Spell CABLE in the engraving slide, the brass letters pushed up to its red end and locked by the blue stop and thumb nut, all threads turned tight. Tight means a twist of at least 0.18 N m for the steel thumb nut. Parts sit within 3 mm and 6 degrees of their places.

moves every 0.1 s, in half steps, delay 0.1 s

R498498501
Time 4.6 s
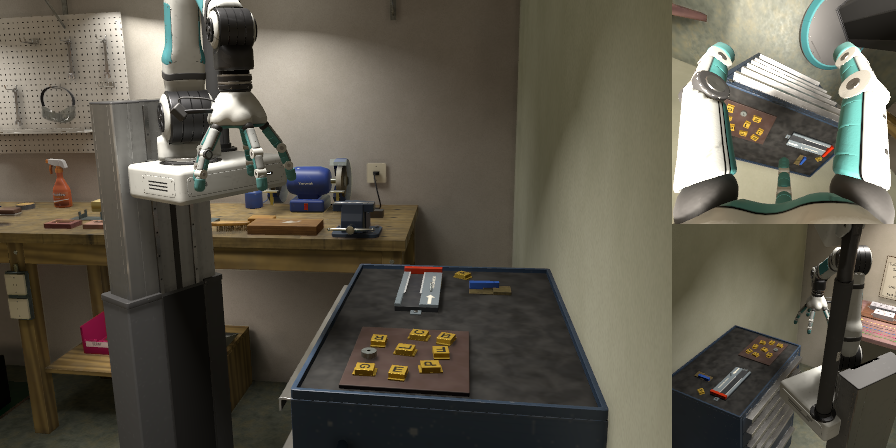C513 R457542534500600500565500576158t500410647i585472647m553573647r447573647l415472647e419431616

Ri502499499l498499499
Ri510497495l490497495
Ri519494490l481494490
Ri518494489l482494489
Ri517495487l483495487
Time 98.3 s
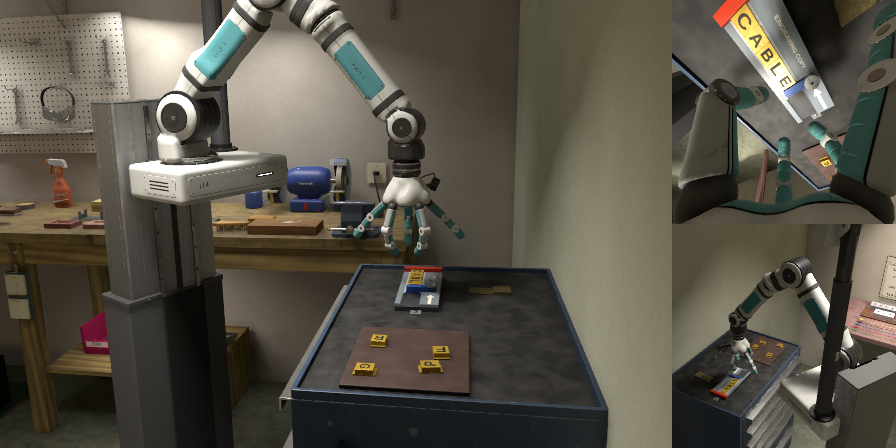C513 R534587585501600500484500401067t500458647i612464629m525534647r476533647l388463630e467450608

R439470521
R467482509
R486492503
hold
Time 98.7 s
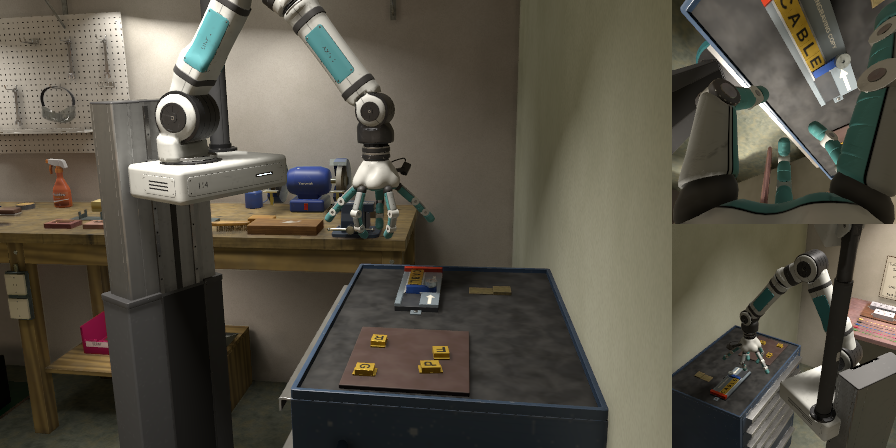C513 R520580590500600500484500401068t500458647i612463629m525534647r476534647l388463629e455442613

hold
hold
hold
hold
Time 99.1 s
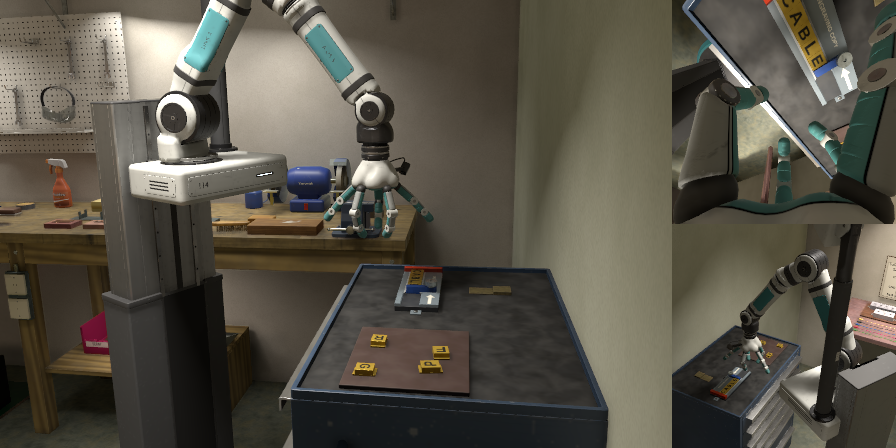C513 R520580590500600500484500401068t500458647i612463629m525534647r476534647l388463629e455442612

hold
hold
hold
hold
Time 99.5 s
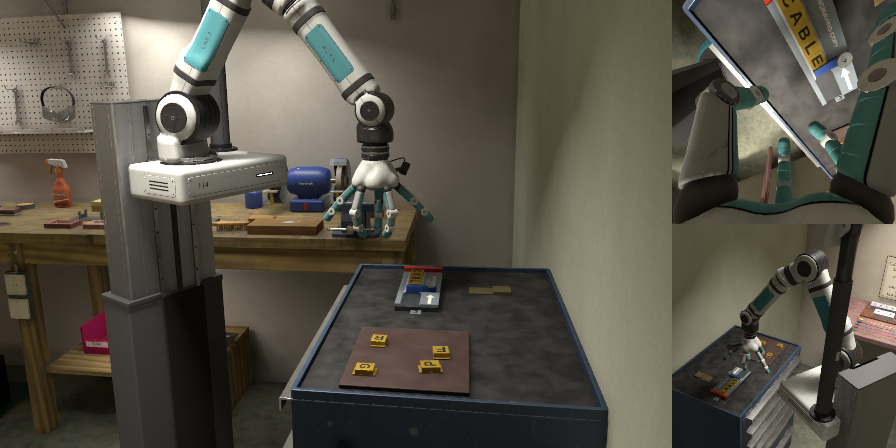C513 R520580590500600500484500401068t500458647i612463629m525534647r476534647l388463629e455442612

hold
hold
hold
hold
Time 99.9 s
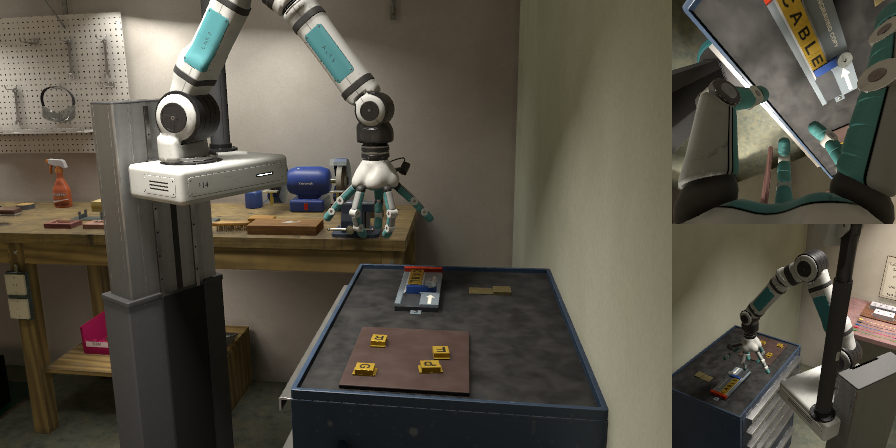C513 R520580590500600500484500401068t500458647i612463629m525534647r476534647l388463629e455442612

done
